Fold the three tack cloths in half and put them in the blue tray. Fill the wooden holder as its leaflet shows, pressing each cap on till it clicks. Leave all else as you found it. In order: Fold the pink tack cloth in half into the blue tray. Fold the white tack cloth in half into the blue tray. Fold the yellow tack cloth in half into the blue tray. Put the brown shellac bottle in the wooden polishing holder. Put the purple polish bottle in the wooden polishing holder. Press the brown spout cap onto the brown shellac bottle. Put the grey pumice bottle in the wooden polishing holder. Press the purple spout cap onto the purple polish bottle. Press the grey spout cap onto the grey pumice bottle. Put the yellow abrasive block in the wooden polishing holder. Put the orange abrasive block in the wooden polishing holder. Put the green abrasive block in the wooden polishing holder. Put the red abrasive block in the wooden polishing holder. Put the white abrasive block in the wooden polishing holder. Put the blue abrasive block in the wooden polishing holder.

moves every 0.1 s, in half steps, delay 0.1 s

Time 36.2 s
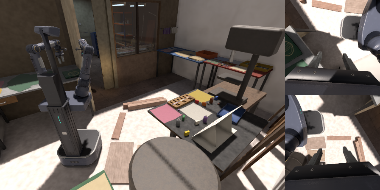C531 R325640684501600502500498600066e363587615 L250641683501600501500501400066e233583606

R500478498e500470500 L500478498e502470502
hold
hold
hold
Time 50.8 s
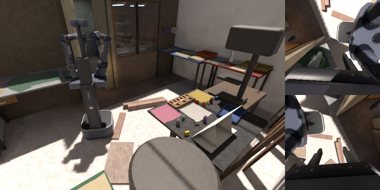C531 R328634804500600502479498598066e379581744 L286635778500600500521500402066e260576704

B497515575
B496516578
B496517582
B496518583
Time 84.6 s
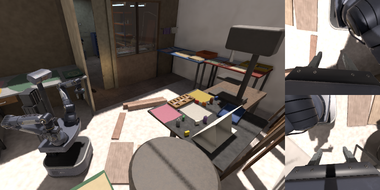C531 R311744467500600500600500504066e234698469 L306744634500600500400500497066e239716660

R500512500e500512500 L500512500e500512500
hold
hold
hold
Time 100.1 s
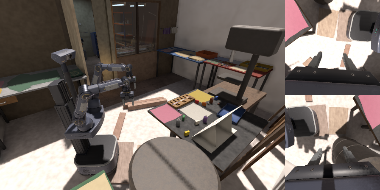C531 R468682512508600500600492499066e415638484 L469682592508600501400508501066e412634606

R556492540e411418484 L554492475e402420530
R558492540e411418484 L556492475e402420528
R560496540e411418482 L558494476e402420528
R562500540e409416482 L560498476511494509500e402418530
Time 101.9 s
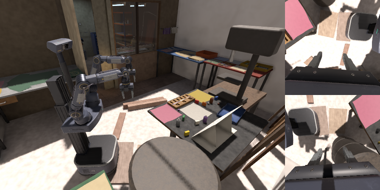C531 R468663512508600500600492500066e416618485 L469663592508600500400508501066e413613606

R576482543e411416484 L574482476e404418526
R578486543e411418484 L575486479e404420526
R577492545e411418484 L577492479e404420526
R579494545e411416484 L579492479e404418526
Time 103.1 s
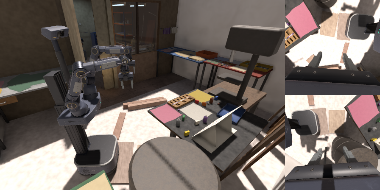C531 R468641512508600500600492499066e418598485 L469641592508600500400508501066e415594605

hold
B502500500
B508500500
B518500500
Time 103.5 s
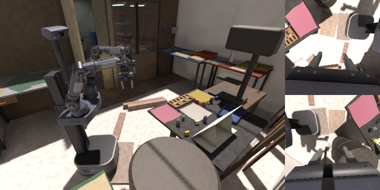C531 R468641512508600500600492499066e418598485 L469641592508600501400508501066e415594605

B529500500
R593536548 L593536480 B539500500
R595536548 B548500499
L595536482 B554500499
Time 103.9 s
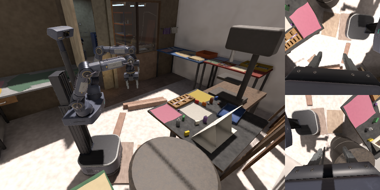C531 R482641511508600500600492499066e429598485 L482641592508600500400508501066e426594605

R589534550 B560500500
B565500500
B570500499
B571500499
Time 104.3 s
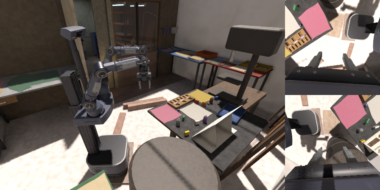C531 R508641511508600500600492499066e454598485 L509641591508600500400508501066e451594605

B571500500
R545528553 L545528487 B585499495
R472512538500496502500 L469512476508498502500 B606496488
R401510486496494504500 L389500441504510504500 B622501498
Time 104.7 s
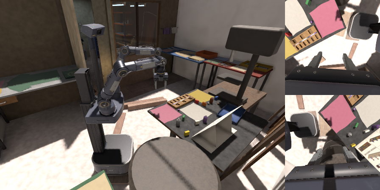C531 R539647514503600502600497497066e468598485 L541648590503600506400504498066e465594605

R362466524492494496500 L360466531490508495500 B626491495
R403466484501504488500 L402468466501502490500 B470508480
R470500462 L471494456508498495500
L447492507
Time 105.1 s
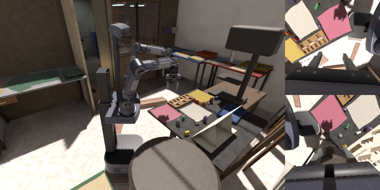C531 R564648516503600501600497501066e483590479 L563648586503600507400503497066e479587613

R405464514 L402472522497500490500
hold
R457542487 L452540495
hold
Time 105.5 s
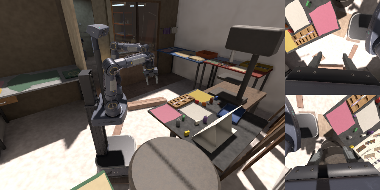C531 R507637514513599502599487501066e448589476 L506638585513599506401513499066e443586615

hold
hold
R568496530498500504500
R582534505 L586530509 B505493483
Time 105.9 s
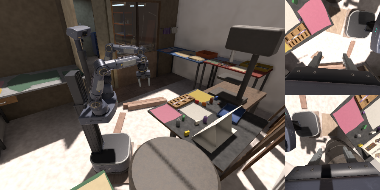C531 R502635531516599499599484500066e455593490 L502639609516599500401516496066e450590616

L592562404515504521500
R567566492505496520500 L564552404523502519500
R568554592501490524500 L571566452523504523500
R592572608 L594578468523504523500
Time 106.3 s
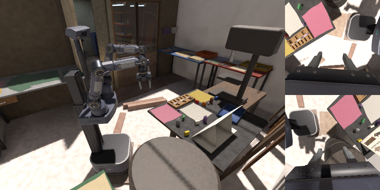C531 R508644513510600501600490498066e455594486 L509644591509600503400509499066e453591611

L565546478517502513500
hold
R567538544 L561532482
L565534482
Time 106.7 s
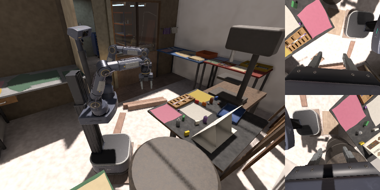C531 R508645517508600500600492499066e458595487 L509646590507600506400507501066e456592609

L567534484
R585538553503498512500 L577534489511494509500 B503503498
R593538558505498510500 L585534489 B498512499
R593538558 L587536489512494507500 B491526499
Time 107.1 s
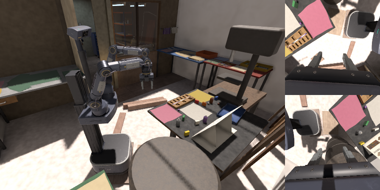C531 R510645518507600500600493499066e460596490 L511646592507600506400507500066e458593609

R587534557 L579532493 B483540500
R585532555503500508500 L577530493512496507500 B476546503
R585534547 L577530485 B473542505
R584536539505500508500 L578530473 B478532504
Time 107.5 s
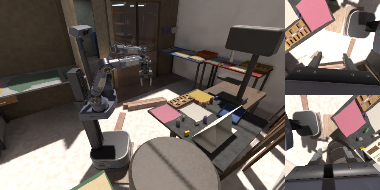C531 R505645538507600500600493499066e455597507 L506646612507600506400507500066e453593626

R584534537 L582528467 B487517502
R588534539 L590530464514494505500
R589534544505500508500 L592530466
R587534545 L590530469
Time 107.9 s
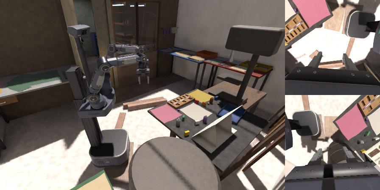C531 R503646541507600501600493499066e453598512 L503646615508600506400508500066e450594630

R585532553 L585530479
L583530481514494505500
hold
hold
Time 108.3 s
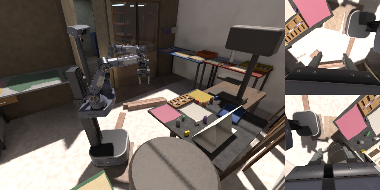C531 R503646542507600501600493499066e454598512 L504646615507600506400507500066e451594630

hold
hold
R578530571 L574528499e393454551
R570528597 L568530528512492507500e384452565
R565526612 L565530546512492507500e378454563
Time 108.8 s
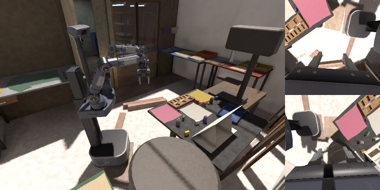C531 R503646543507600501600493499066e454598513 L504646617507599507400508499066e450594632

R563526612504500506500 L564530540511492509500
R561524610 L564532538511494511500
R559520610 L566534536513494513500
R557518610 L566536534
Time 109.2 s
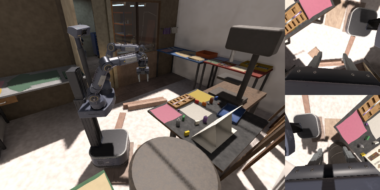C531 R501645557507600500600493499066e456599519 L500646636508600506401508494066e445592641

R553518611 L568536534515496515500
R551516611506502504500 L568536532513496515500
R549514611 L570536532515496517500
R547512611 L572538529515498517500
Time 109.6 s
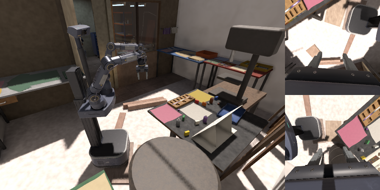C531 R499645569507600501600493499066e458599525 L497646652507600505401508489066e442592646

R545510611504500504500 L577538525513500517500
R545508611 L579538525513502517500e394470524
R543506609 L581538523513502519500e399470518
R541504609504498502500 L580540527513502521500e403472518
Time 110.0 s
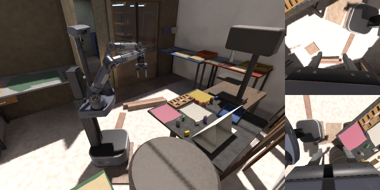C531 R498645580507600500600493499066e460601530 L495646666508600504401508485066e441592648

R541502611 L582542531511500521500e405474520
R539500611506498500500 L584542533511500521500e409474516
R537498609 L586544535e413474513
R537496607 L588544535511502521500e415474511
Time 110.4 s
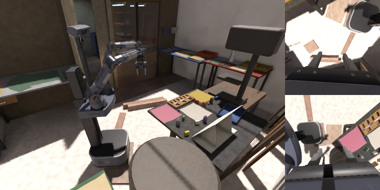C531 R496645592507600500600493499066e463603538 L492645682508600502402508481066e442593651

R537494607506498500500 L590542538511500519500e419472509
R537492609 L591538544e424472505
R537490607508498498500 L591536548513504519500e430472502
R539488607 L589534556513502519500e434472502
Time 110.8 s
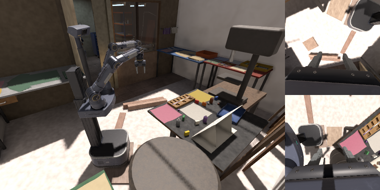C531 R494645606507600500600493499066e465608550 L489645699508600502403508477066e447597655

R541484609508498497500 L586532563515502519500e438472502
R543484609510498497500 L586530567515504519500e442472502
R544482605 L588526566513506517500e444472503
R547480585 L592524542
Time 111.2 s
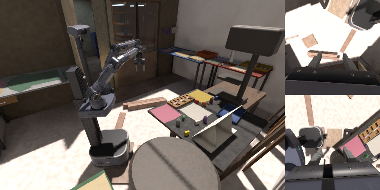C531 R493645617508600501600492499066e465612558 L486646713508600500404507473066e452601660

R550480565 L595524514
L596524500517510515500
hold
hold
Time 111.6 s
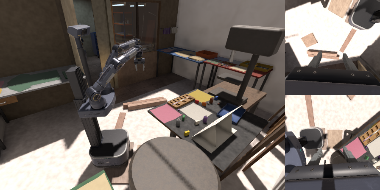C531 R493645621507600501600493499066e465615563 L486645718508600500404507472066e454604662

L594532502
R551484551 L594534500
R551490551e415424477 L594538500513510517500e418450473
R549498549e415434479 L592546498e418460473
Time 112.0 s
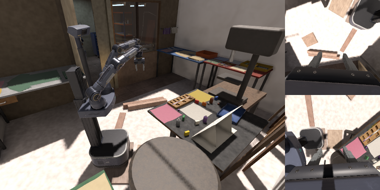C531 R493645621508600501600492499066e465615563 L486645719508600501404508472066e454604662

R547506549e413440481 L590554498e416466473
R547512547e411444478 L588560499e414470473
R545518547e411450478 L586566497e413476475
R543524545508500498500e413456479 L584576497511508519500e413482475
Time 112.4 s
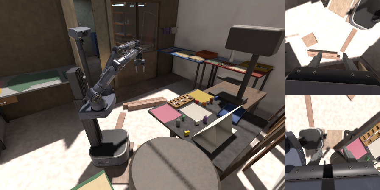C531 R493649621508600501600492499066e465619562 L486650719508600501404508472066e454608662

R541532545e413456477 L582582495e413484475
R539538543506500498500e413456475 L580588497e411482474
R538536540e413456475 L578586497e411482474
R536534540e411458474 L574584497509508519500e411484476
